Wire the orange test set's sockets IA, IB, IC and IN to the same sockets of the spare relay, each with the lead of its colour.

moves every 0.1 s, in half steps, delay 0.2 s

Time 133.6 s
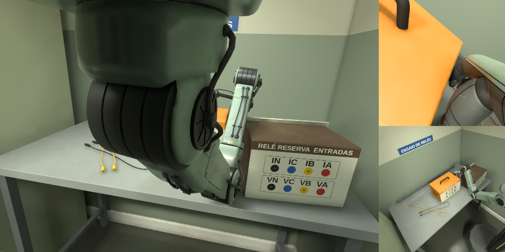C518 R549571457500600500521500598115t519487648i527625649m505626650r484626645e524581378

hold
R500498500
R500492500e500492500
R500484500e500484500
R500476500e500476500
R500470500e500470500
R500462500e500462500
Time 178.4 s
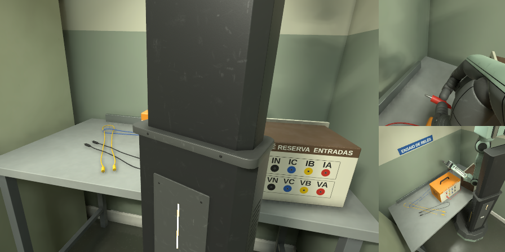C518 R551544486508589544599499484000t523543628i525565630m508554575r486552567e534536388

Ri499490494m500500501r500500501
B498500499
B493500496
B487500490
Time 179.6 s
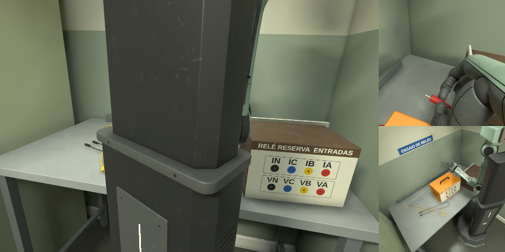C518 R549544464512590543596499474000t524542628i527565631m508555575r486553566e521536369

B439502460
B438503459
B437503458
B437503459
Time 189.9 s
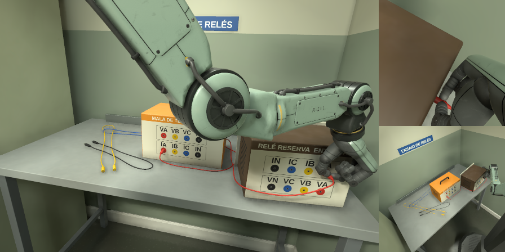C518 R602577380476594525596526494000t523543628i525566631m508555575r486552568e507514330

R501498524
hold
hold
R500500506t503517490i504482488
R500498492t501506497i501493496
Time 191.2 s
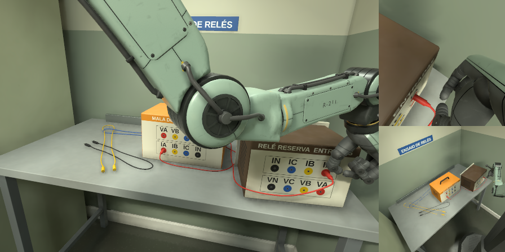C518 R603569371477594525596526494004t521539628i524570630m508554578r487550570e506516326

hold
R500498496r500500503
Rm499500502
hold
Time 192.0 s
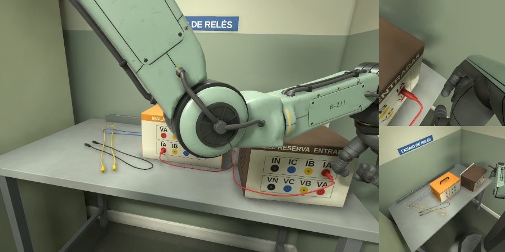C518 R601567365476594524596526495009t522536629i524577631m508552589r487548579e504518322

R415458521508466498500t500495500i499505500
R409454523510464495500
R407456524510462495500
R407458524510460497500
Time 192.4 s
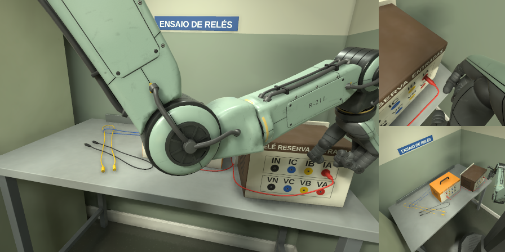C518 R586559369474594524596522517022t522528629i523585630m507552589r487548579e496524320

R405462528510460497500
R406466530510458497500
R404472532508458498500
R404478536508458498500
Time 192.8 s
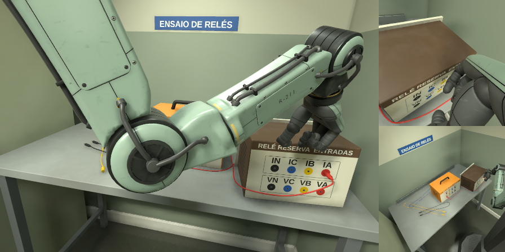C518 R565550375471593522587516546022t522528629i522585631m507552589r487548579e485529318

R402486538508456500500
R404496538508456502500
R404506540506456502500
R404516542504456502500
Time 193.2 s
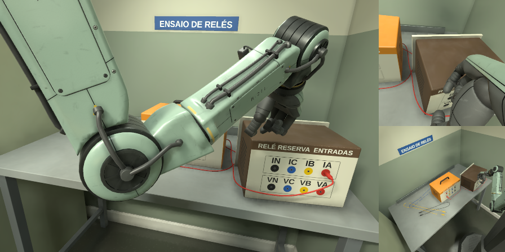C518 R544546382468593517569510572022t522528629i522585631m507552589r487548579e476532317

R406522544504456504500
R408530544504456504500
R408536542504456504500
R410538541502458504500
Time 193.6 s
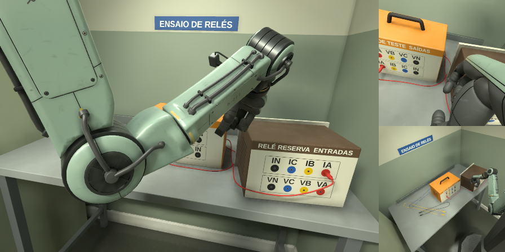C518 R523550391463593508541508591022t522528629i522585631m507552589r487548579e470533317

R410540541502458504500
R410542541502458504500
R412544541504460504500
R412544543504460504500
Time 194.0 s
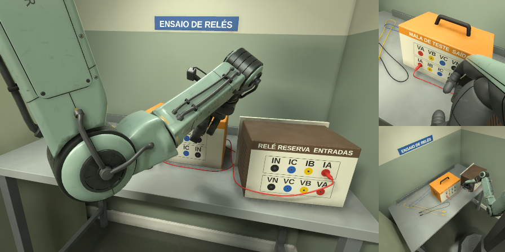C518 R503558400460592497509508599022t522528629i522585631m507552589r487548579e466534319

R412544541504460504500
R410544539504460504500
R410546539504460504500
R410544539504462504500
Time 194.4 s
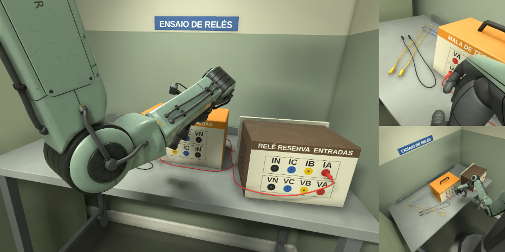C518 R483568409461591486478505597022t522528629i522585631m507552589r487548579e464534322

R410542539504462502500
R408544540504460502500
R408544540504462502500
R408542540504462502500
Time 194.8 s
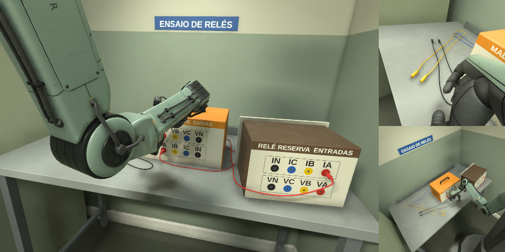C518 R464577417465591477450503586022t522528629i522585631m507552589r487548579e463532329

R408540540504462500500
R408538542504462500500
R408536542506462500500
R418530539506468500500
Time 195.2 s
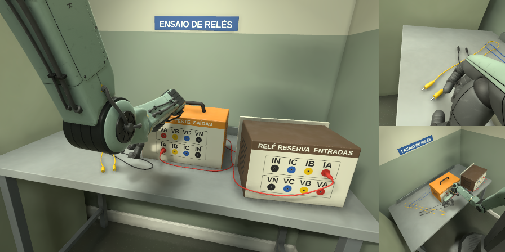C518 R444587425473591469426501568022t522528629i522585631m507552589r487548579e461529342

R432524534504474500500
R450516529504480500500
R465510522504486498500
R483504511
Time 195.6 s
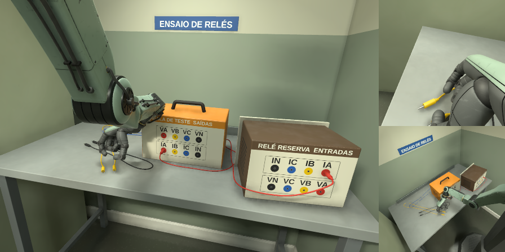C518 R427593434482592466412500547022t522528629i522585631m507552589r487548579e456519361

hold
hold
hold
R495512486
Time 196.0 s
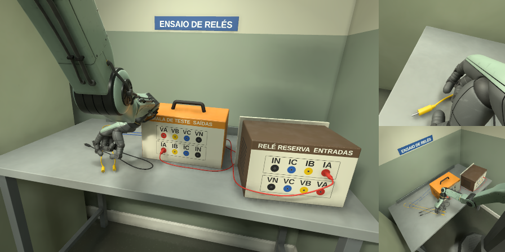C518 R425594435484593466410500545022t522528629i522585631m507552589r487548579e455518363

R490524475
R488530469
R490528473
R495528482
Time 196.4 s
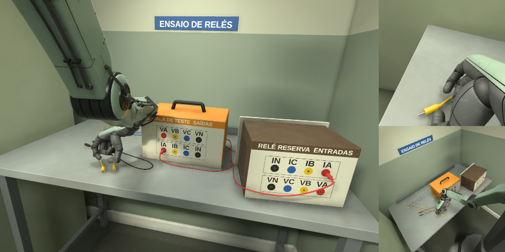C518 R423597432483593466411500545022t522528629i522585631m507552589r487548579e454520360

R500526494
R500522500
R500516502
R500508500
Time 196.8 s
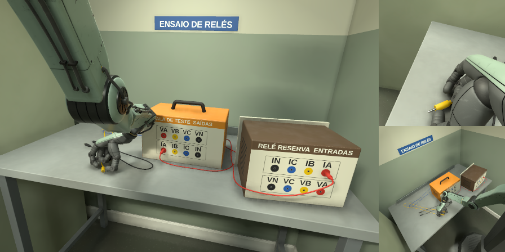C518 R422603428483593466411500545022t522528629i522585631m507552589r487548579e454521358

hold
hold
Rt499504500i500497500
Rt499505500i500495500
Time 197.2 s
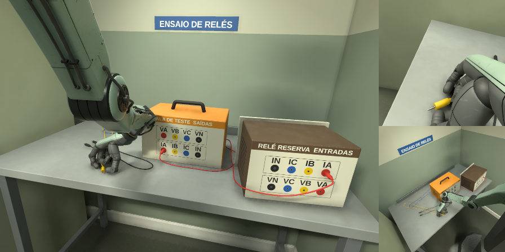C518 R422604429483593467411500545022t523528629i523585630m507552589r487548579e454520360

hold
Ri501495500
Ri501495500
Rt500502500
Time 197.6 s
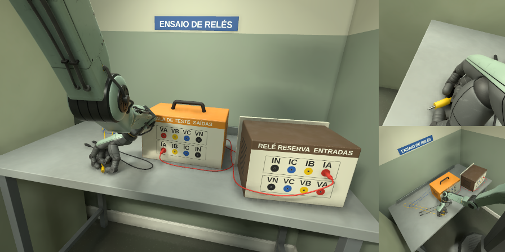C518 R422604429484593467411500545016t523531629i523581630m507552589r487548579e454520359

Rt499503500i500495500
Rt499504500i500495500
Rt499504500
Rt500504500i501495500
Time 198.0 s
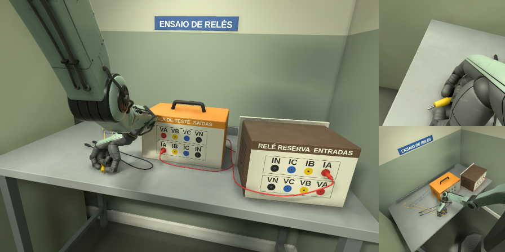C518 R422605429484593467411500545011t523533628i524575630m507552589r487548579e454520359

Rt500504500i501495500
hold
Rt499503500i500495500
Rt499503500i499500500
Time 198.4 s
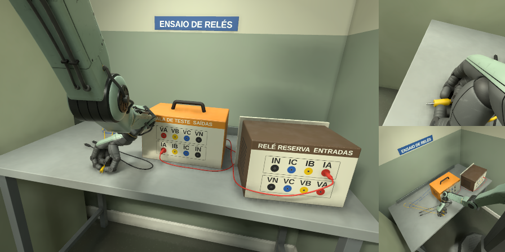C518 R422605429484593467411500545004t523537628i525570631m507552589r487548579e454520359

Rt500499500i499500500
Rt501507497i502492496m500500498r500500499
Rt502516492i504483490m501500496r500500496
Rt503523487i505478485
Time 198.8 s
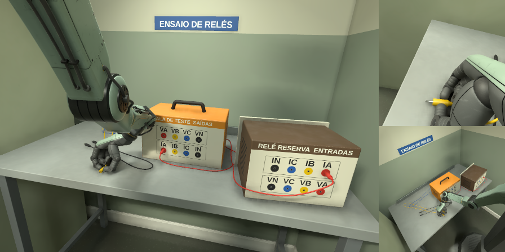C518 R422605429483593467411500545002t523539628i524568630m508552589r487548579e454520359

R500496500t502522488i504481487m500500496r500500496
R500488500t501520490i504482489m500500496r500500497
R500476500t500516493i503485492m500500496r500500497
R500468498t500511495i502488494m500500496r500501497
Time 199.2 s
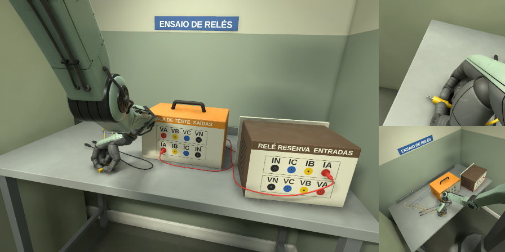C518 R422604429484593467411500545000t524542627i525565629m508552585r487548575e454520359

R508466500498510500500t500510495i502490494m500500496r500501497
R524472501492526498500t500511494i502489493m500500496r500501497
R536476500488540497500t501514493i503486492m500500497r500501497
R542476499488548495500t500511494i502489493m500501497r500501497
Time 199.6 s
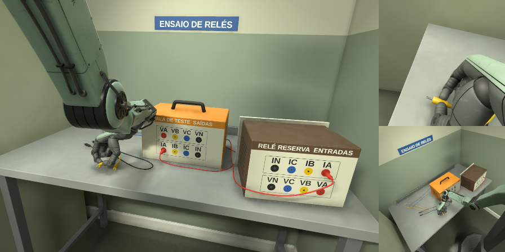C518 R423598429482592467413501550000t523542628i525565630m508552579r487549571e454523355

R544478499488550495500t501514493i503486492r500501498
R544480497488550495500t501516491i504484490m500502499r500502499
R544480497488550493500t501519489i504482488
R544480497488552493500t502521488i505480486
